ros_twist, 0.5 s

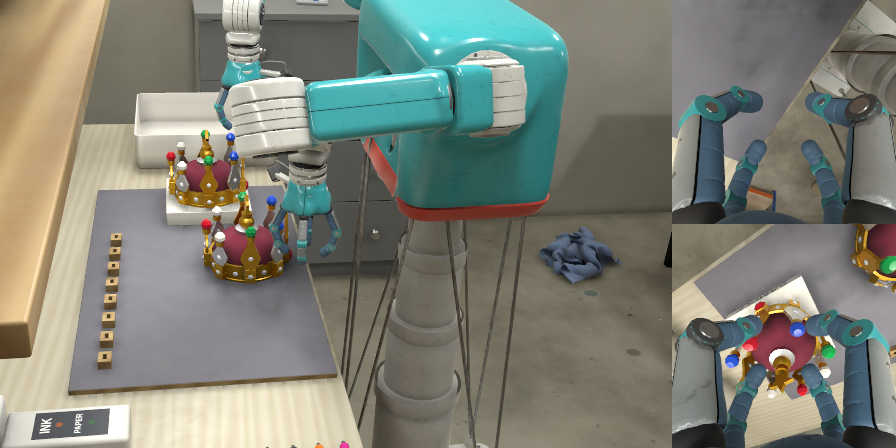R 322 -270 214, -1 1 -100, 97 25 -1, 50, tips 0 -32 123, 32 0 123, 0 32 123, -32 0 123. L 257 93 123, 0 1 -100, -27 -96 -1, 50, tips 0 32 123, 32 0 123, 0 -32 123, -31 0 123. Base. Camera 485 1356 819, -19 -87 -45, -98 19 5

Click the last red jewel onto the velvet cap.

finished: true
